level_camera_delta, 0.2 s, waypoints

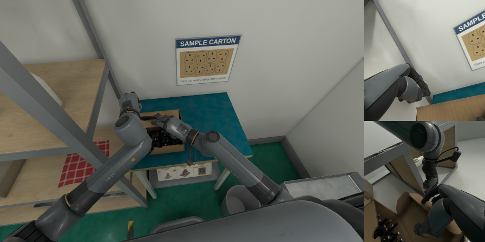R -90 549 382, -66 54 52, -55 -82 17, 35, tips 17 12 123, 27 81 125, 6 44 75, -13 40 67. L -180 484 441, -2 84 54, 41 50 -77, 0, tips 12 -50 120, 23 -40 119, 6 -47 63, -14 -43 55. Base. Head -12 53. Camera 1497, 0 80 60, 100 0 0

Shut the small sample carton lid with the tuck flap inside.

R500501500500500500499t500500501i500497500m500500501r500500501 L498519509499500500501t502508503i501492504m500503504r500502504 B500500500
